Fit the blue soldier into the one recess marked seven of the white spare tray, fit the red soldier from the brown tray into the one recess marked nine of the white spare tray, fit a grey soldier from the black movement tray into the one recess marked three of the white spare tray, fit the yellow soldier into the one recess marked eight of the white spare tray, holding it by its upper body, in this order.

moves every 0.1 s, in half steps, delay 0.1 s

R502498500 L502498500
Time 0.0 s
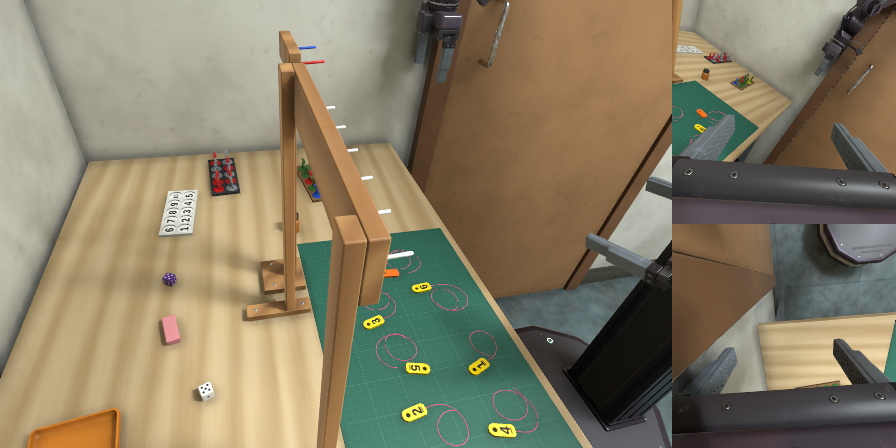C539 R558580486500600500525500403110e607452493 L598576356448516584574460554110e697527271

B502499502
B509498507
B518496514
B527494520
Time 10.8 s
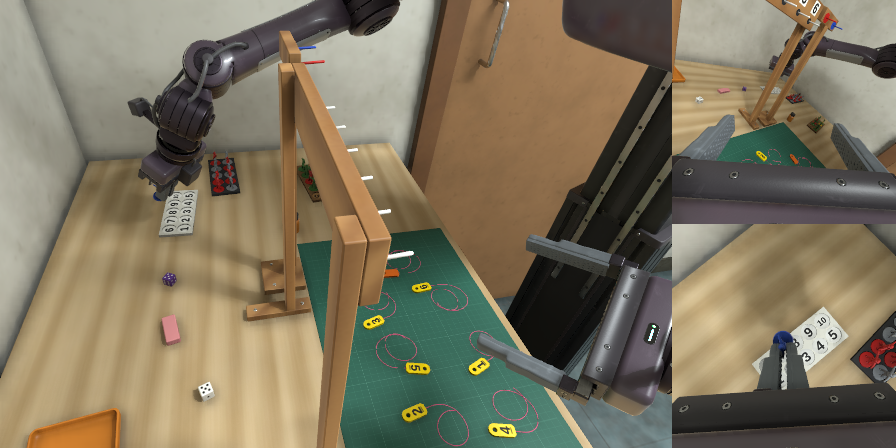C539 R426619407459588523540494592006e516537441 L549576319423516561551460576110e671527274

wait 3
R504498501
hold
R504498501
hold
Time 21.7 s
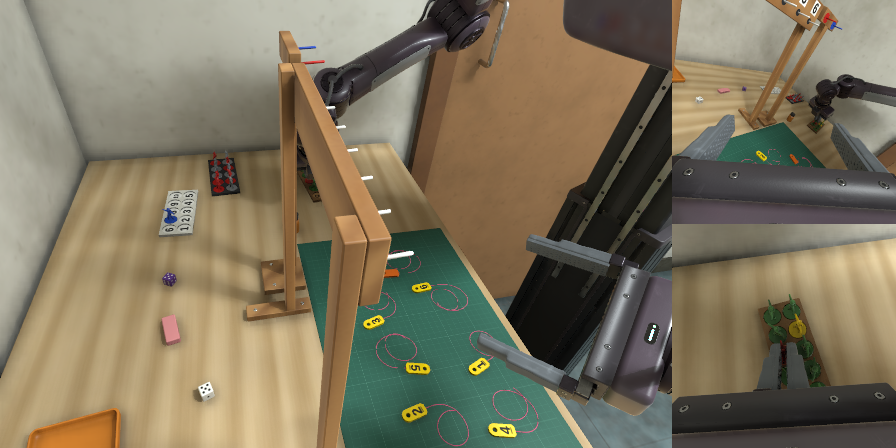C539 R494627447494580560599495516006e562547460 L549576319423516561551460576110e671527274

R492454499500494500500
R475450493498484500500
R450452485498472500500
R429458479498462498500
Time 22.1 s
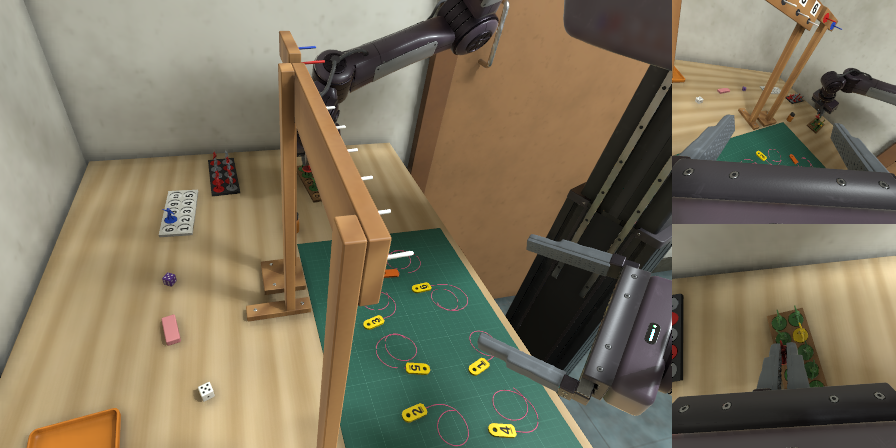C539 R490617446489580558597495524006e564547460 L549576319423516561552460576110e671527274

R411468474496454497500
R402480468494448497500
R401490464495444495500e421464522
R399494462497444495500e418458518
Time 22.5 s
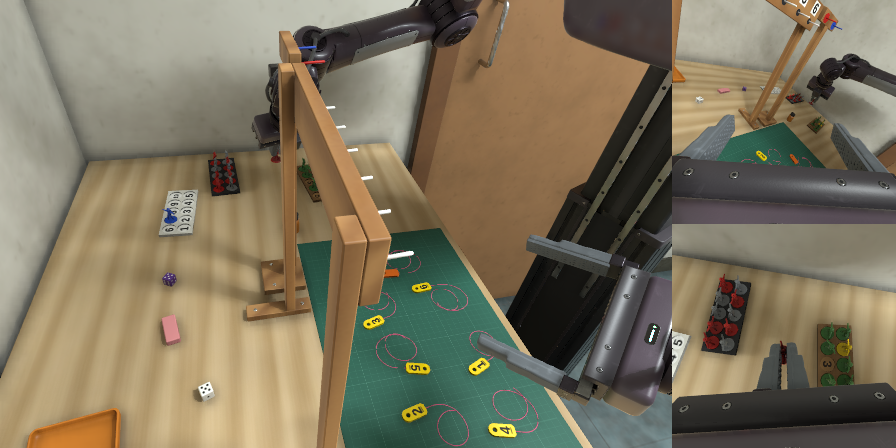C539 R470611440472582550582494557006e549542463 L549576319423516561551460576110e671527274

R399498462497444495500
R399502460495444495500
R401504460495444495500
R409508462496446497500
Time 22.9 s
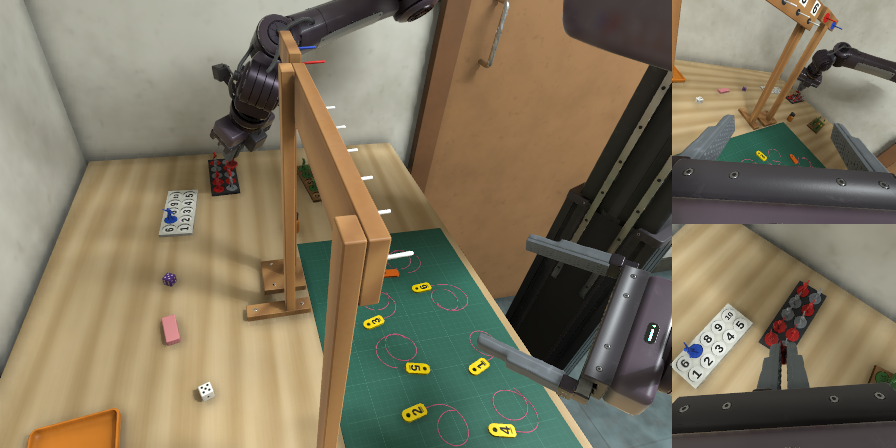C539 R447612431458585533550492586006e531532463 L549576319423516561551460576110e671527274

R421512466496452497500
R432516470495458495500
R446518472495464495500
R459520477496470497500
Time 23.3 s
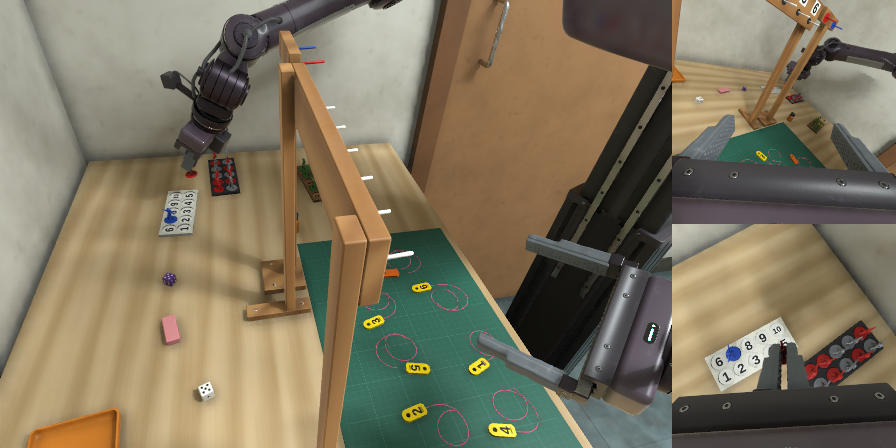C539 R430615424453587515518493598006e522530458 L549576319423516561551460576110e671527274

R471516483496478497500
R480512486496484497500
R489506492498490500500
R498502498
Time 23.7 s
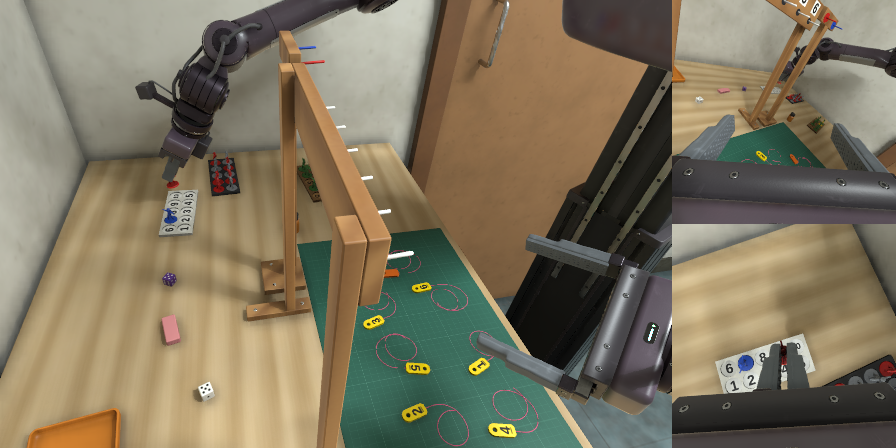C539 R423619421453588506502495600006e519531454 L549576319423516561551460576110e671527274

hold
R504498499
hold
hold
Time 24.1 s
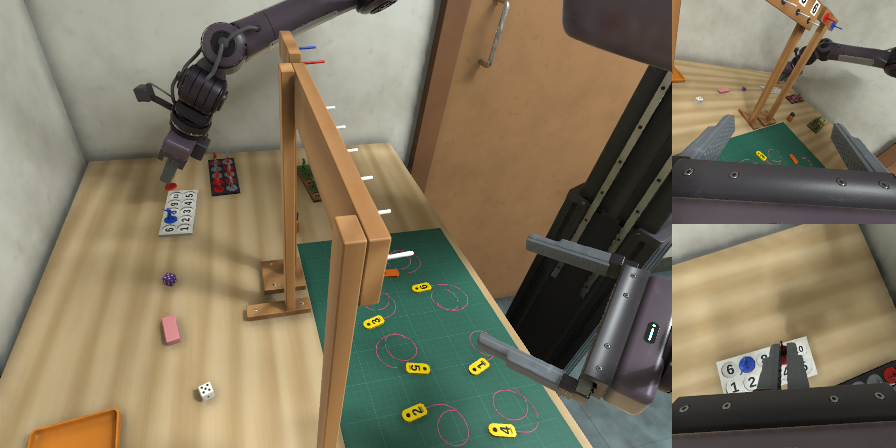C539 R423619420453588505502495600006e519531454 L549576319423516561551460576110e671527274

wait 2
R502498498
hold
R502498500
hold
R502500500
R502508498
R502520498
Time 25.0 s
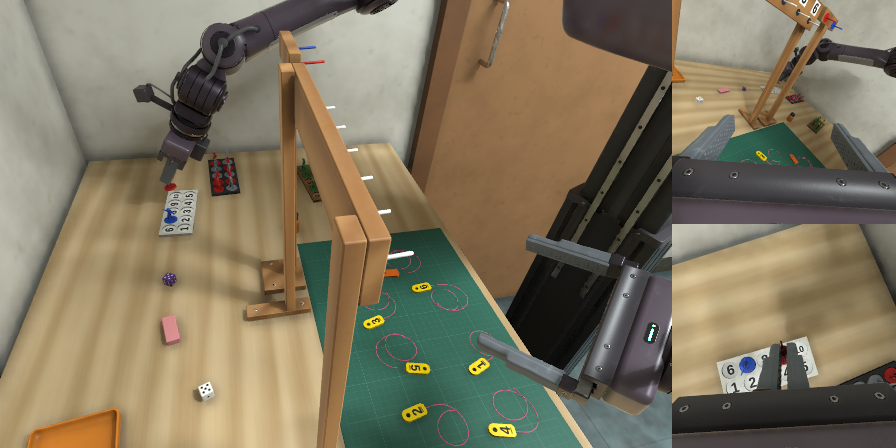C539 R423620420453588505502495600006e519531453 L549576319423516561551460576110e671527274

R502528498502500500500
R504530499
R506524499
R506518501
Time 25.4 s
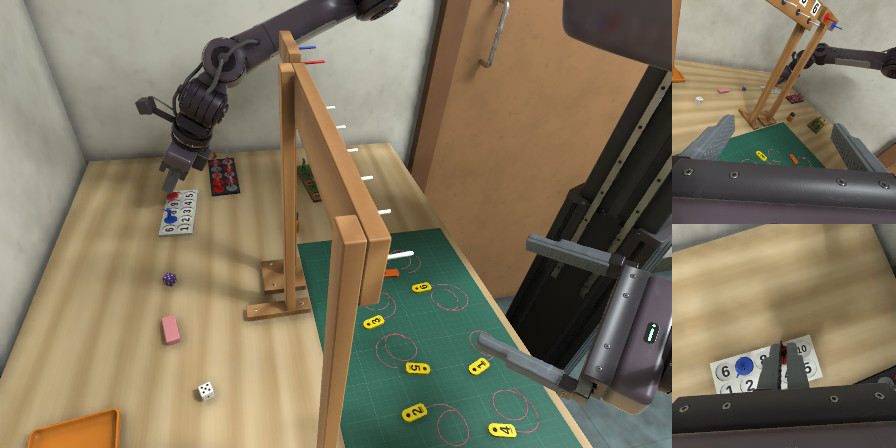C539 R423626420453588506502494600006e519534450 L549576319423516561551460576110e671527274

R504510501
R502506500
R500502500
R498500500
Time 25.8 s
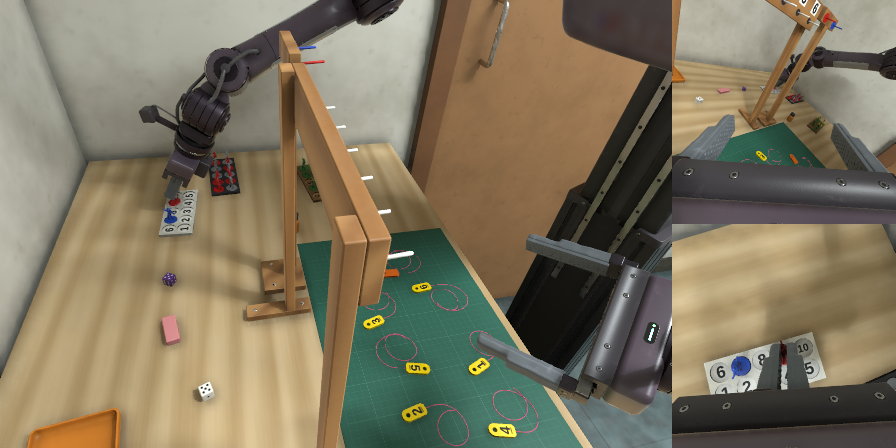C539 R424629420453588506502494600006e519534449 L549576319423516561551460576110e671527274

R500500500499500508500
R504500501499500516500
R508502501500498520500
R508502501500498520500
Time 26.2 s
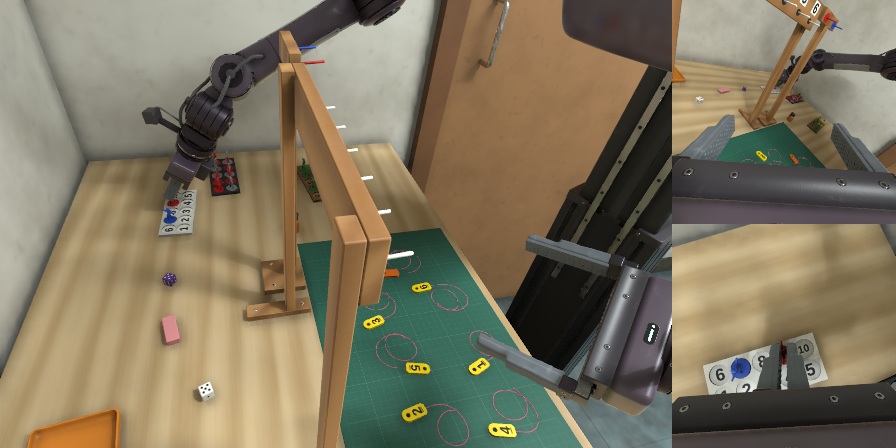C539 R423629420446584505502495600006e521535452 L549576319423516561551460576110e671527274

R506502501500500512500e515510505
hold
hold
R502502500500500500510
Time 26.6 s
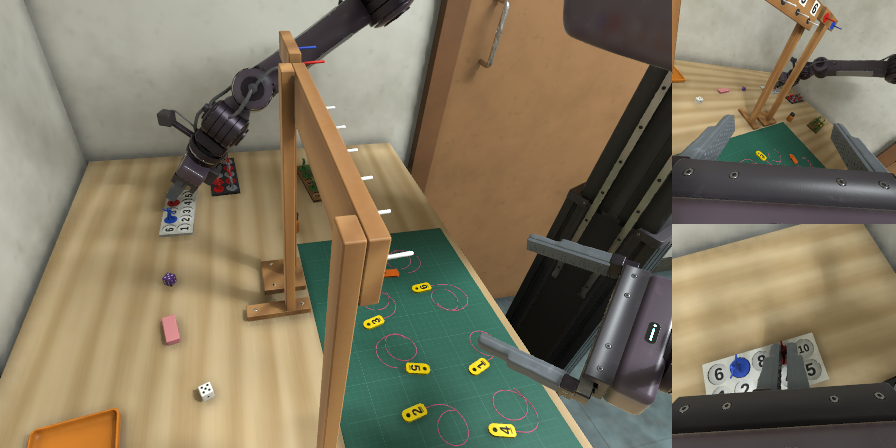C539 R424629420440580505502495600006e524536453 L549576319423516561551460576110e671527274

R502502500500500500508
hold
hold
hold
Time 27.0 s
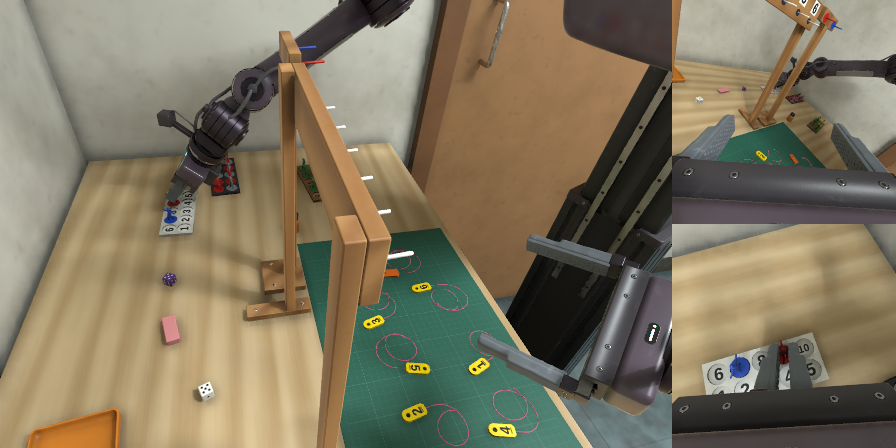C539 R424630420440580505502495600016e524536452 L549576319423516561551460576110e671527274

hold
R502494500
R504488501
R504480501
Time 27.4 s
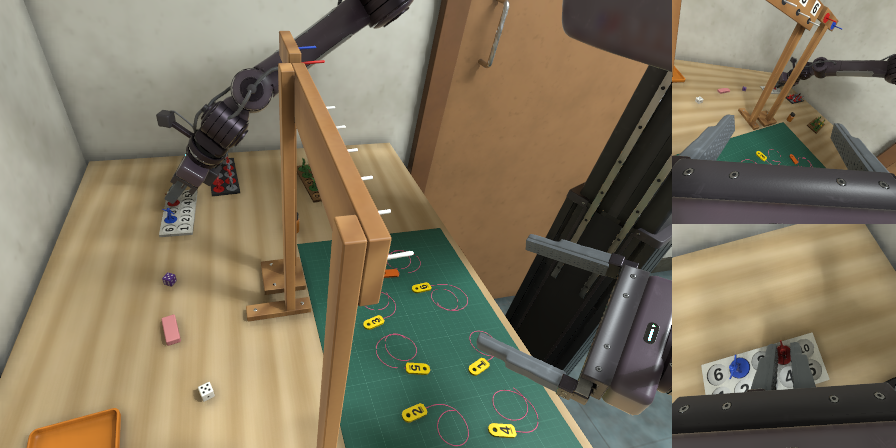C539 R424629420440580505502495600014e524536453 L549576319423516561551460576110e671527274

R504468501
R506460501500504500500
R517462507500514498500
R527468511501522496500
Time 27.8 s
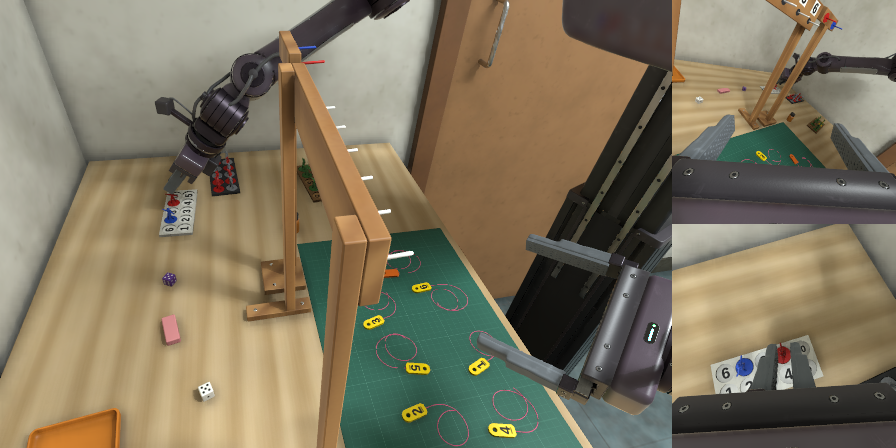C539 R425622421441580508507495600014e524533458 L549576319423516561551460576110e671527274

R532472512499526494500
R536476515499530494500
R540480515501534496500
R542484516502534500500
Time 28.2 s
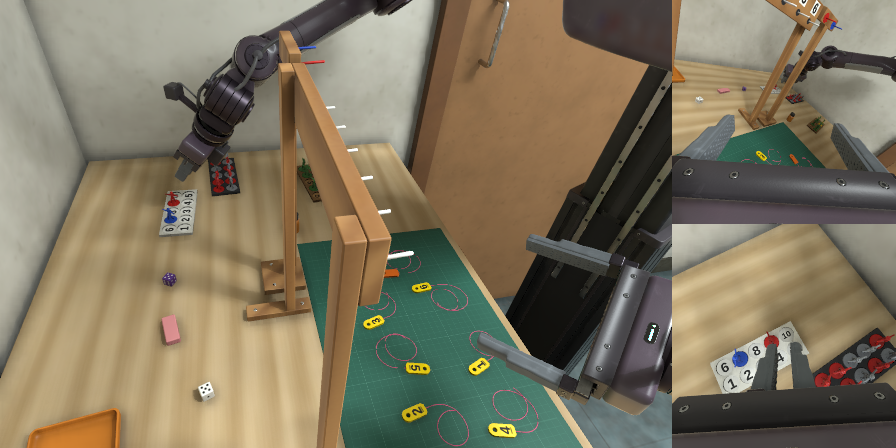C539 R433617424447582521529494596014e527533460 L549576319423516561551460576110e671527274

R542490516502534502500
R544496516502536502500
R544500514502536502500
R542504514504534503500
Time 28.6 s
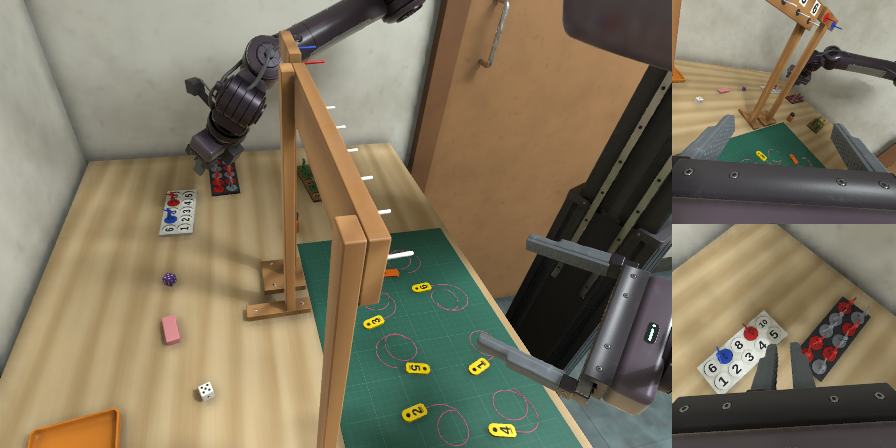C539 R442616427453581535553494585014e532537460 L549576319423516561551460576110e671527274

R540508513504534503500
R539510511503534505500
R535510510503530505500
R531512510503526505500
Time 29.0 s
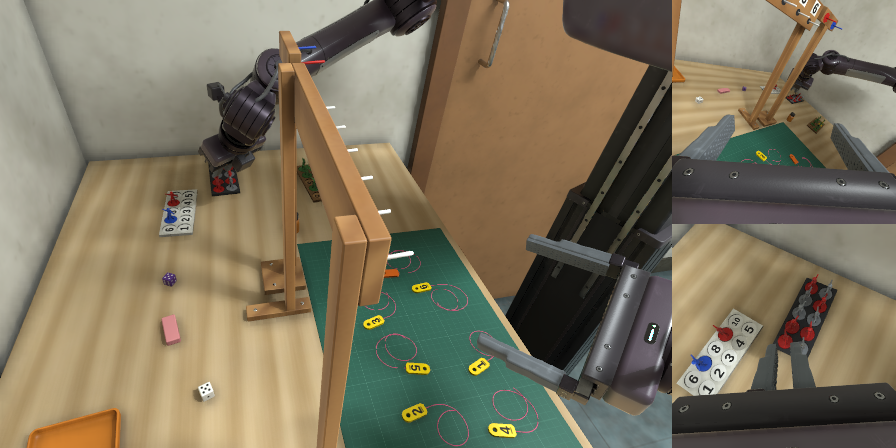C539 R450618430461579547572494569014e535541457 L549576319423516561551460576110e671527274

R527512509503522505500
R521508506504518503500
R516504503504512503500
R512504502502508502500
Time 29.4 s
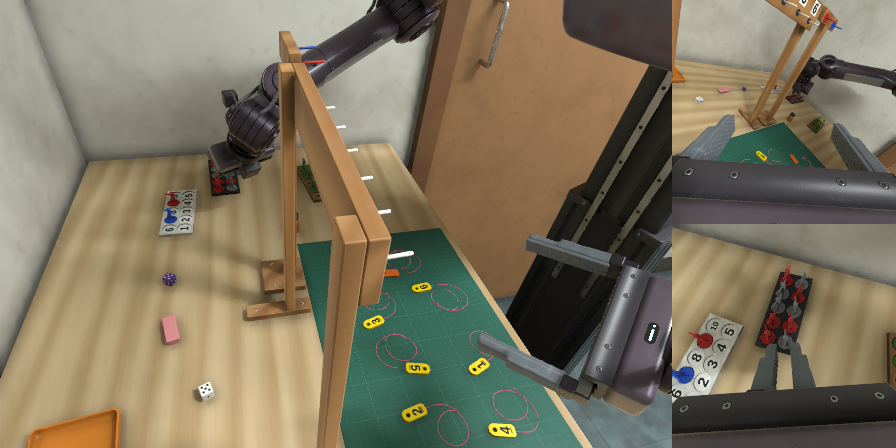C539 R455620431466577554581495558014e536543455 L549576319423516561551460576110e671527274

hold
R502500500500502500500
hold
R502498500
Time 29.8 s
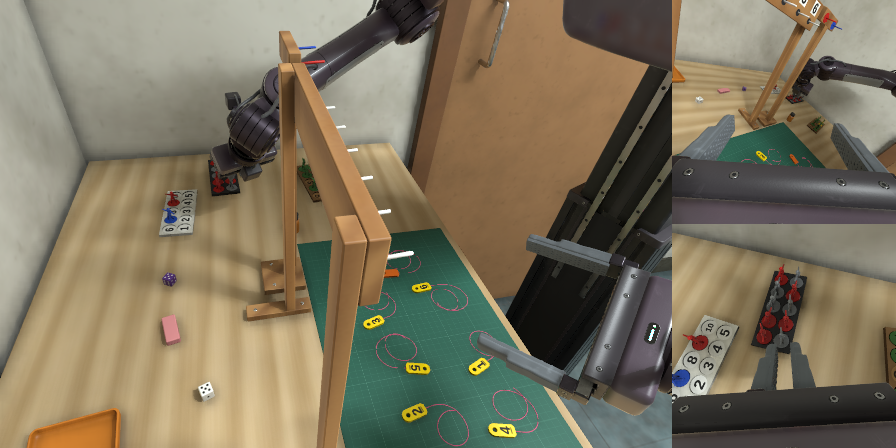C539 R455621431467576555582495556014e536543455 L549576319423516561551460576110e671527274

R502498502
R496500509
R489502518500502500500
R483506525500504500500
R483512525500504500500
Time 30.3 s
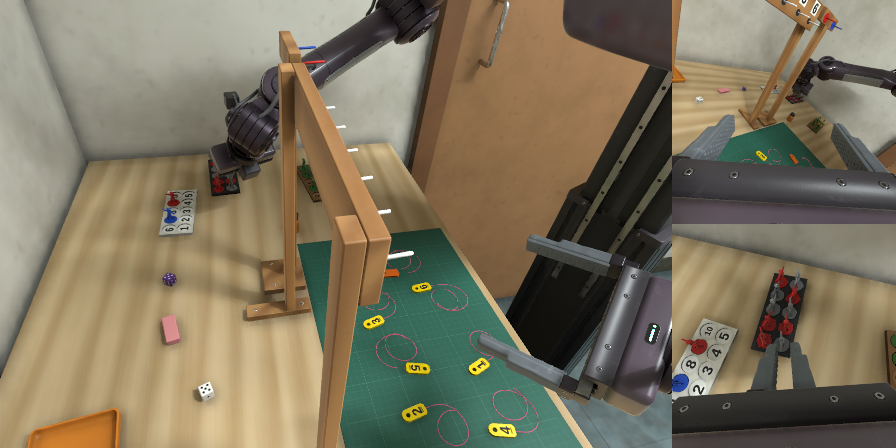C539 R453621434468576556583495555014e535543454 L549576319423516561551460576110e671527274

R489520518
R494524509500502500500
R499522504
R502518500
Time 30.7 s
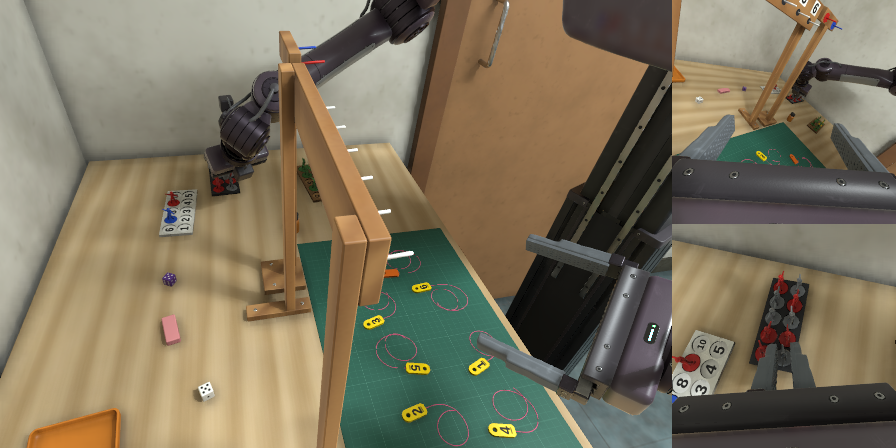C539 R451626437469577556584494554014e533543452 L549576319423516561551460576110e671527274

R502514500
R502508498
R502502500
R502500500
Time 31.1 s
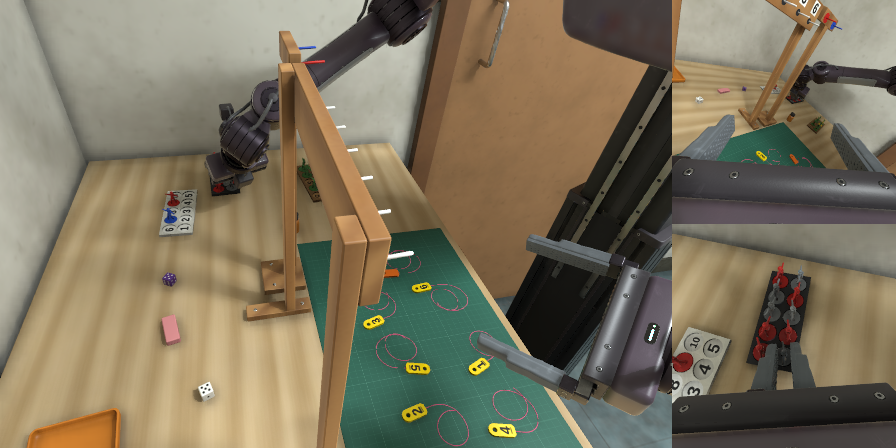C539 R451629437469577556584495554014e532543451 L549576319423516561551460576110e671527274

hold
R502498500500500502495
hold
R502498500500500500500
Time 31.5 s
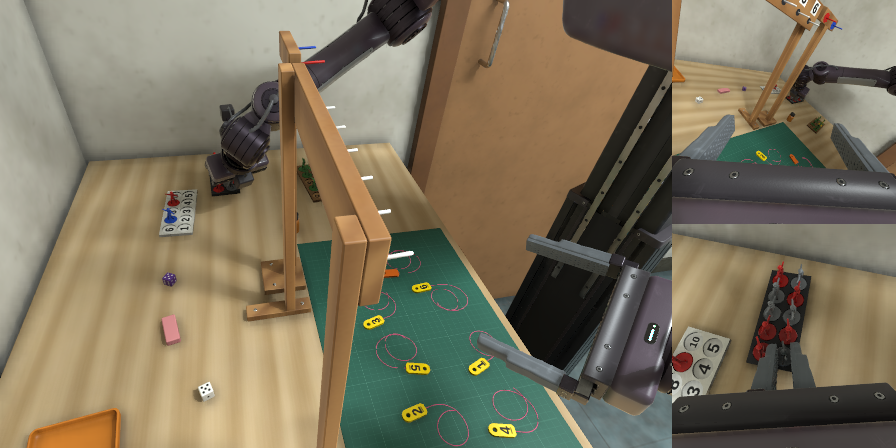C539 R451629437468576556584495554014e532543452 L549576319423516561551460576110e671527274

hold
R502498500500500500497
hold
R502498500
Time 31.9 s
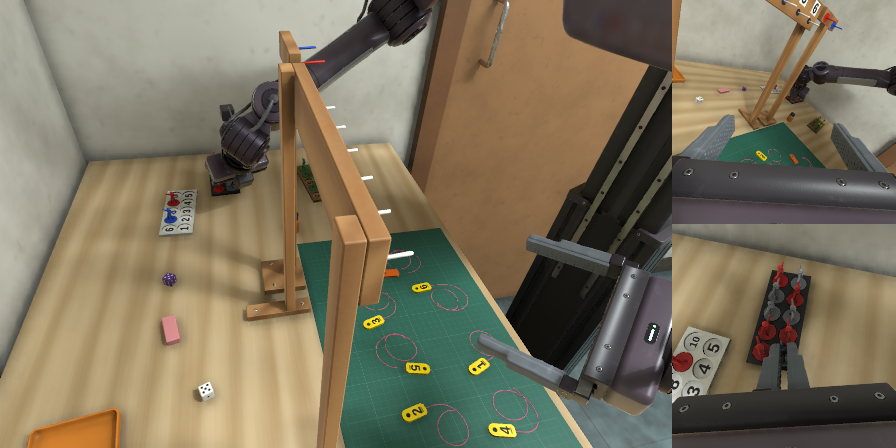C539 R451629437469576556584495554006e532543452 L549576319423516561551460576110e671527274

R502490500
R502480500
R502468500
R500458498
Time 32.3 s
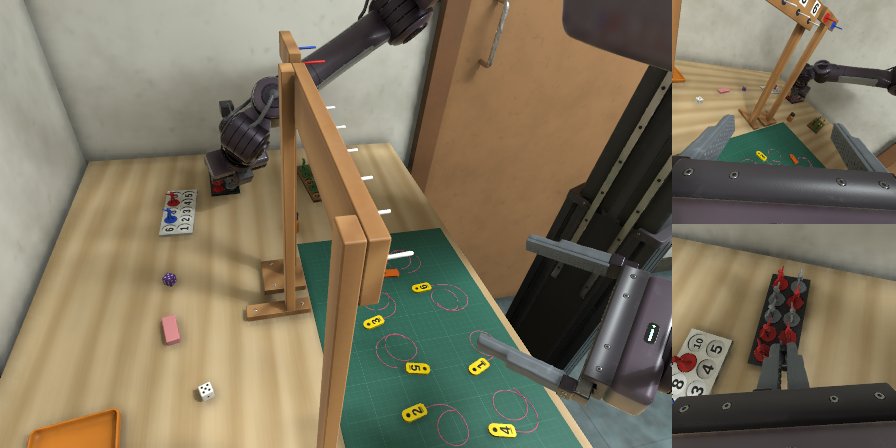C539 R451625437468576556584495554006e533542453 L549576319423516561551460576110e671527274

R492450488498498498500
R478448476495494495500
R461458457493490495500
R449470444491486492500
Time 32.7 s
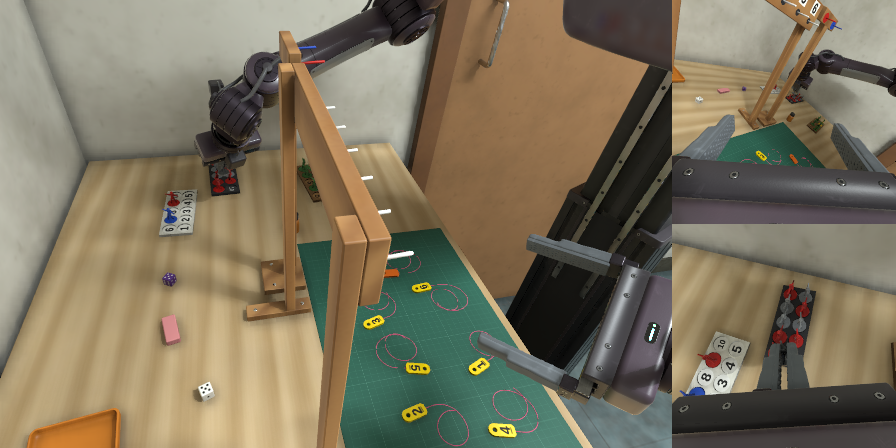C539 R445615432468579552582495558006e533543451 L549576319423516561552460576110e671527274

R447490442491484492500
R450506448491486494500
R463516457492488497500
R472518465492490497500
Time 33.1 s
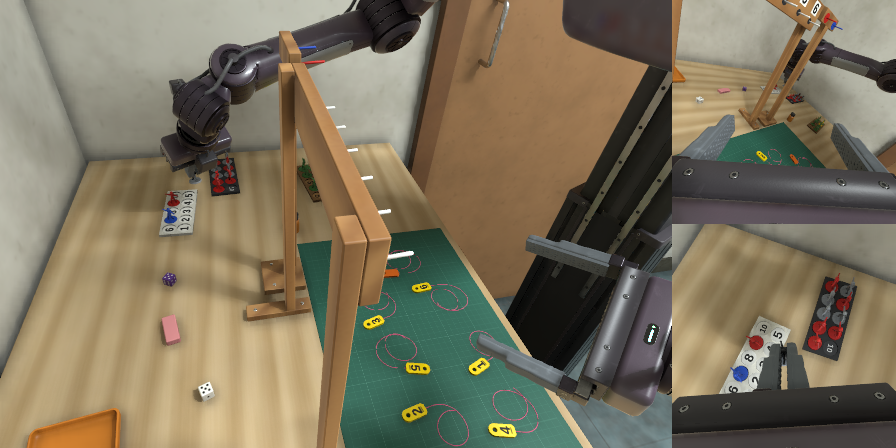C539 R435616420468584544575494566006e525543441 L549576319423516561551460576110e671527274

R482516474494492497500
R489510484496494499500
R495504491
R500500498
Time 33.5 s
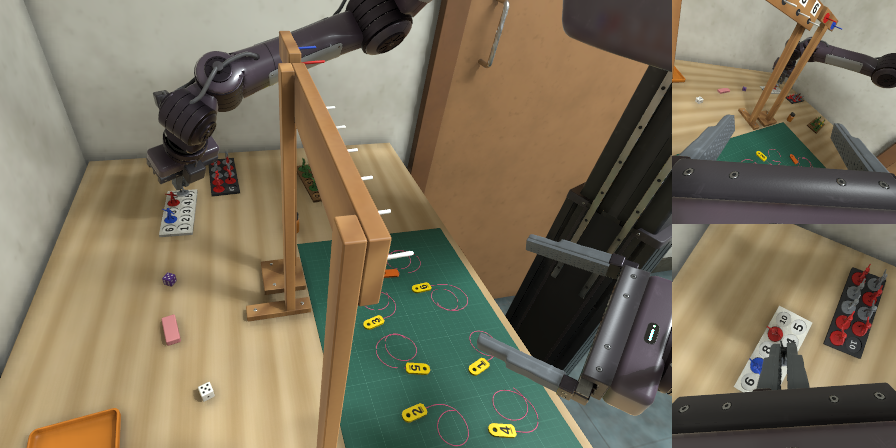C539 R431619416467585540572495569006e522543438 L549576319423516561551460576110e671527274

hold
hold
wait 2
R504510501500500498500
R504522501
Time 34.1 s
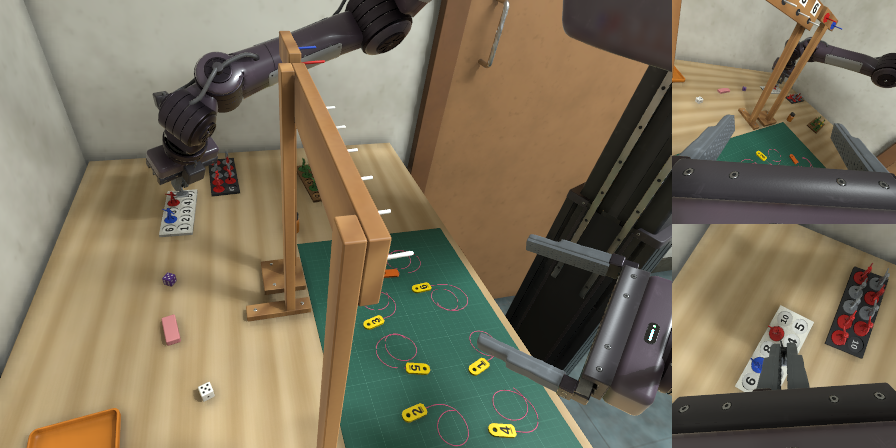C539 R431620416468586540572495569006e521543437 L549576319423516561551460576110e671527274

R502528498
R503528496e497504483
R507526497e499506484
R506520499e498502487
